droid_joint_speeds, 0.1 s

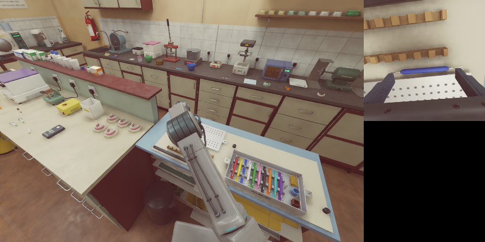R joints -42 60 -32 66 31 62 28, 648 285 55, 0 0 -100, 33 94 0, 110. Torso joints 553. Base. Camera 7 165 724, 75 14 -64, 18 -98 0

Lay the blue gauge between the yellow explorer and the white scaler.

[0.01, 0.02, 0.01, 0.03, 0.01, -0.05, -0.02, 0.00, 0.000, 0.000, 0.000, 0.00]
